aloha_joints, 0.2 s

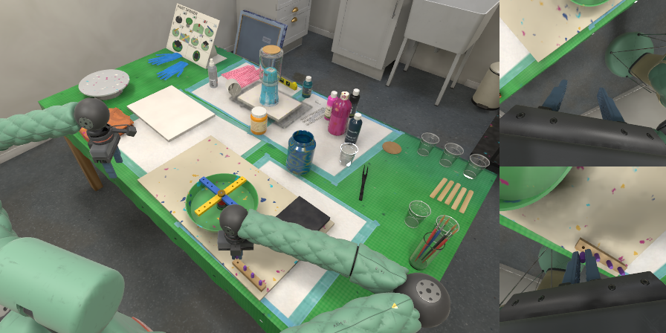R joints 99 52 -95 141 94 -87 65, 483 -146 78, 0 0 -100, 40 -92 0, 11. L joints 115 65 -81 131 119 -106 4, 497 280 317, 0 -1 -100, -92 -39 0, 57. Torso joints 471. Base. Camera 8 -401 1061, 64 28 -72, 40 -92 0
[2.002, 1.141, -1.411, 2.292, 2.079, -1.842, 0.071, 0.52, 1.721, 0.905, -1.656, 2.465, 1.643, -1.519, 1.141, 0.10, 0.471, 0.000, 0.000, 0.000]

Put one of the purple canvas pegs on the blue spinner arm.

[2.001, 1.141, -1.411, 2.291, 2.078, -1.842, 0.070, 0.52, 1.743, 0.865, -1.630, 2.424, 1.689, -1.535, 1.165, 0.00, 0.471, 0.000, 0.000, 0.000]
